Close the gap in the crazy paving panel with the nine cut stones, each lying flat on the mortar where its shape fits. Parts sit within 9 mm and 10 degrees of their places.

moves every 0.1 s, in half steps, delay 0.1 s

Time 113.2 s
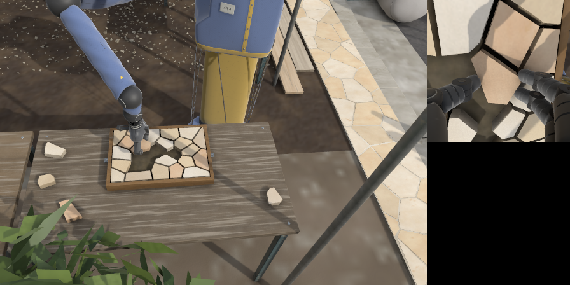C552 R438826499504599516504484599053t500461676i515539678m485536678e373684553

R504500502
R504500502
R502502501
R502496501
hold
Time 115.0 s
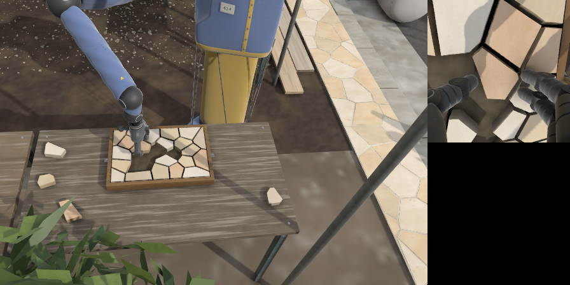C552 R438827499504599516504484599064t500456676i515544678m485543678e373684553

hold
R502492501t500499500m500501500
R496472498t500490500i500509500m500510500
R487452494497504501500t500488500i500511500m500512500
R461450483489508504500
R436462472481512509500
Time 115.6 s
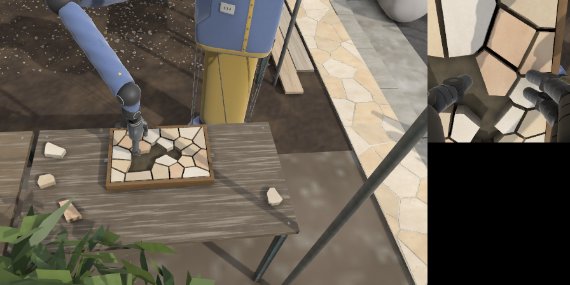C552 R436821498504599515506485599083t500446676i515552678m485552678e372682555

R425474467473514512500e455512570
R426482470468514514500e455526574
R433488473465514515500e461522570
R438492473462512516500e463518569
R438490473462512516500e468518563
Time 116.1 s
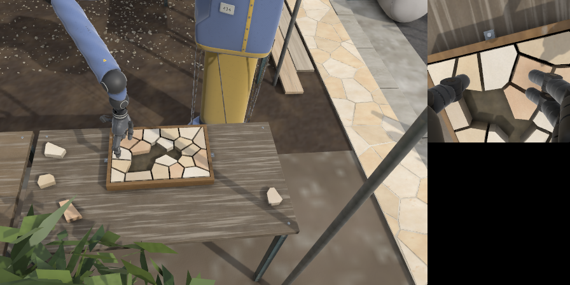C552 R417816489493599489518512598088t500444676i515555678m485555678e362684571

R435492474463514515500e471516562
R425496467466514513500e474522561
R411496459468516512500e478518556
R402498455477518508500
R401500453488518502500
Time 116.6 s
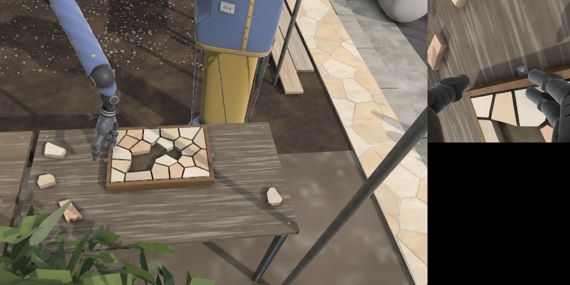C552 R397815479479591463526541587088t500444676i515555678m485555678e355687586

R398500449500518496500
R399500447508518491500
R404502450517518486500e519494452
R411504455523518482500
R416502457528516480500
